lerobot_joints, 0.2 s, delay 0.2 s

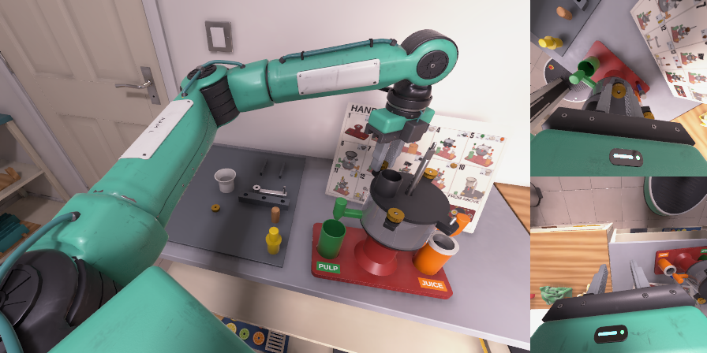R joints 120 60 -93 95 -72 111 -172, 545 -391 361, 0 0 -100, -50 87 0, 43. L joints 99 26 -81 90 98 -102 -58, 605 88 256, 0 0 -100, 84 -55 0, 25. Torso joints 545. Base. Head 36 40. Camera 123 48 565, 62 45 -64, 59 -81 0
{"right_j1.pos": 119.6, "right_j2.pos": 60.0, "right_j3.pos": -92.5, "right_j4.pos": 95.1, "right_j5.pos": -72.5, "right_j6.pos": 111.3, "right_j7.pos": -171.6, "right_grip.pos": 39, "left_j1.pos": 98.6, "left_j2.pos": 26.2, "left_j3.pos": -81.0, "left_j4.pos": 90.2, "left_j5.pos": 97.6, "left_j6.pos": -102.5, "left_j7.pos": -57.6, "left_grip.pos": 23, "t1.pos": 544.6, "forward.pos": 0.0, "left.pos": 0.0, "turn_left.pos": 0.0, "pan.pos": 36.1, "tilt.pos": 40.0}

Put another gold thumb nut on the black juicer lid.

{"right_j1.pos": 119.6, "right_j2.pos": 59.9, "right_j3.pos": -92.5, "right_j4.pos": 95.1, "right_j5.pos": -72.5, "right_j6.pos": 111.3, "right_j7.pos": -171.6, "right_grip.pos": 39, "left_j1.pos": 99.0, "left_j2.pos": 26.6, "left_j3.pos": -81.8, "left_j4.pos": 90.5, "left_j5.pos": 98.1, "left_j6.pos": -101.9, "left_j7.pos": -109.2, "left_grip.pos": 14, "t1.pos": 544.6, "forward.pos": 0.0, "left.pos": 0.1, "turn_left.pos": 0.0, "pan.pos": 36.0, "tilt.pos": 40.0}
